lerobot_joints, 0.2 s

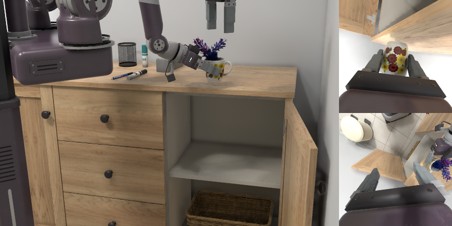R joints -9 22 18 85 0 55 15, 487 -122 1038, 0 0 -100, 10 99 0, 94. L joints -12 43 45 83 -2 -53 0, 591 70 865, 86 -21 -46, 24 97 0, 66. Torso joints 719. Camera -266 -1209 1191, 45 84 -30, 88 -48 -2
{"right_j1.pos": -9.1, "right_j2.pos": 22.2, "right_j3.pos": 17.7, "right_j4.pos": 85.1, "right_j5.pos": -0.3, "right_j6.pos": 54.9, "right_j7.pos": 15.0, "right_grip.pos": 100, "left_j1.pos": -12.0, "left_j2.pos": 42.6, "left_j3.pos": 45.1, "left_j4.pos": 83.2, "left_j5.pos": -2.0, "left_j6.pos": -53.5, "left_j7.pos": 0.3, "left_grip.pos": 70, "t1.pos": 719.5}

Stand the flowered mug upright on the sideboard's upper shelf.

{"right_j1.pos": -9.1, "right_j2.pos": 22.1, "right_j3.pos": 17.8, "right_j4.pos": 85.2, "right_j5.pos": -0.3, "right_j6.pos": 54.8, "right_j7.pos": 15.0, "right_grip.pos": 100, "left_j1.pos": -19.7, "left_j2.pos": 41.7, "left_j3.pos": 46.3, "left_j4.pos": 84.5, "left_j5.pos": 11.8, "left_j6.pos": -55.8, "left_j7.pos": -1.9, "left_grip.pos": 64, "t1.pos": 719.6}
